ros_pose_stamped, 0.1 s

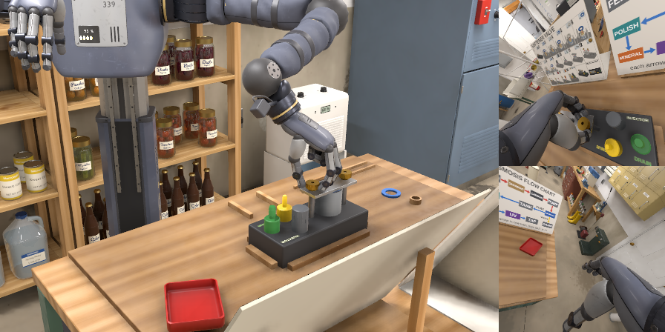R 508 -5 1224, 0 0 -100, 100 0 0, 96, tips 15 -12 123, 21 106 124, 4 106 125, -13 107 122, -28 104 102. L 519 457 979, 0 0 -100, -27 -96 0, 24, tips 14 -27 124, 24 -66 125, 6 -66 125, -10 -42 56, -22 -42 51. Base. Camera 1510 295 1445, -92 4 -40, 4 100 0
right_pose: {position: {x: 0.5076, y: -0.0052, z: 1.2239}, orientation: {x: -0.707, y: -0.707, z: 0.001, w: 0.001}}
right_gripper: {position: 0.0960}
right_thumb: {thumb_x: 0.0150, thumb_y: -0.0121, thumb_z: 0.1231}
right_index: {index_x: 0.0211, index_y: 0.1057, index_z: 0.1242}
right_middle: {middle_x: 0.0040, middle_y: 0.1063, middle_z: 0.1253}
right_ring: {ring_x: -0.0125, ring_y: 0.1067, ring_z: 0.1216}
right_little: {little_x: -0.0281, little_y: 0.1044, little_z: 0.1022}
left_pose: {position: {x: 0.5193, y: 0.4569, z: 0.9786}, orientation: {x: 0.991, y: -0.136, z: -0.001, w: 0.000}}
left_gripper: {position: 0.0240}
left_thumb: {thumb_x: 0.0136, thumb_y: -0.0274, thumb_z: 0.1244}
left_index: {index_x: 0.0244, index_y: -0.0664, index_z: 0.1249}
left_middle: {middle_x: 0.0064, middle_y: -0.0663, middle_z: 0.1253}
left_ring: {ring_x: -0.0099, ring_y: -0.0416, ring_z: 0.0562}
left_little: {little_x: -0.0218, little_y: -0.0415, little_z: 0.0506}
base: {forward: 0.0000, left: 0.0000, turn_left: 0.000}

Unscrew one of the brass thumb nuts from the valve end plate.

right_pose: {position: {x: 0.5069, y: -0.0049, z: 1.2241}, orientation: {x: -0.707, y: -0.707, z: 0.000, w: 0.000}}
right_thumb: {thumb_x: 0.0149, thumb_y: -0.0120, thumb_z: 0.1231}
left_pose: {position: {x: 0.5180, y: 0.4569, z: 0.9784}, orientation: {x: 0.933, y: -0.360, z: -0.001, w: 0.000}}
left_gripper: {position: 0.0247}
left_thumb: {thumb_x: 0.0144, thumb_y: -0.0267, thumb_z: 0.1244}
left_index: {index_x: 0.0244, index_y: -0.0670, index_z: 0.1249}
left_middle: {middle_x: 0.0064, middle_y: -0.0666, middle_z: 0.1253}
left_ring: {ring_x: -0.0100, ring_y: -0.0412, ring_z: 0.0561}
left_little: {little_x: -0.0211, little_y: -0.0408, little_z: 0.0512}
base: {forward: -0.0001, left: 0.0000, turn_left: 0.001}
